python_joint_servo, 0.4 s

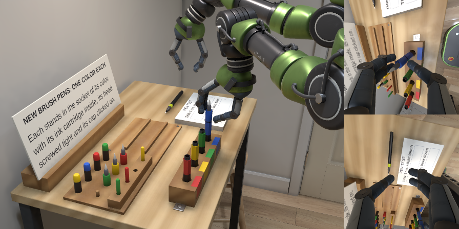R joints 19 2 99 23 -68 144, 525 -332 139, 0 1 -100, -97 -25 0, 30, tips 0 -24 145, 12 23 147, -12 23 146. L joints -49 3 96 7 -107 41, 390 -90 119, 48 -8 -87, -86 15 -49, 24, tips 0 21 145, 12 -20 147, -12 -20 147. Torso joints 822. Base. Camera 194 777 585, 29 -83 -47, -94 -33 1
right.servo_j([0.333, 0.043, 1.723, 0.399, -1.186, 2.515])
right.gripper.move(0.030)
right.move_thumb(0.000, -0.024, 0.145)
right.move_index(0.012, 0.023, 0.147)
right.move_middle(-0.012, 0.023, 0.146)
left.servo_j([-0.860, 0.052, 1.673, 0.120, -1.872, 0.719])
left.gripper.move(0.024)
left.move_thumb(0.000, 0.021, 0.145)
left.move_index(0.012, -0.020, 0.147)
left.move_middle(-0.012, -0.020, 0.147)
torso.move(0.822)
base.move(0.000, 0.000, 0.000)

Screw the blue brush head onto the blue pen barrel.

left.servo_j([-0.895, 0.182, 1.514, 0.184, -1.652, 1.807])
left.gripper.move(0.022)
left.move_thumb(0.000, 0.020, 0.145)
left.move_index(0.012, -0.018, 0.147)
left.move_middle(-0.012, -0.018, 0.147)
